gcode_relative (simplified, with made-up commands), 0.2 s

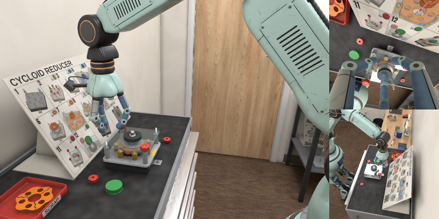R 526 -148 1081, -1 -1 -100, -20 -98 1, 38, tips 0 -27 146, 23 14 146, -24 14 147. Base. Camera 222 431 1380, 22 -90 -37, -97 -24 0

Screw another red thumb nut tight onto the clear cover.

G91 G1 X2.4 Y26.8 Z-0.9 A0.2 B0.0 C21.0 S38.2
